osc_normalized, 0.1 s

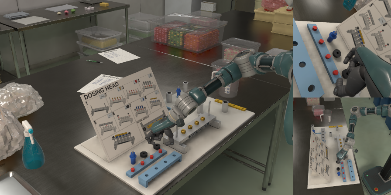R 563 -114 57, -1 -1 -100, 95 31 -2, 26, tips 16 19 107, 16 75 108, 7 44 74, -10 40 66, -21 39 60. Base. Camera 117 928 861, 39 -80 -45, -90 -43 -1

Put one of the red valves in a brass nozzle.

[0.001, -0.001, -0.006, 0.000, 0.000, 0.000, 0.45, 0.000, 0.000, 0.000, 0.000, 0.000, 0.000, 0.000, 0.000, 0.000, 0.000, 0.000, 0.000, 0.000, 0.000, 0.000, 0.000, 0.000, 0.000]
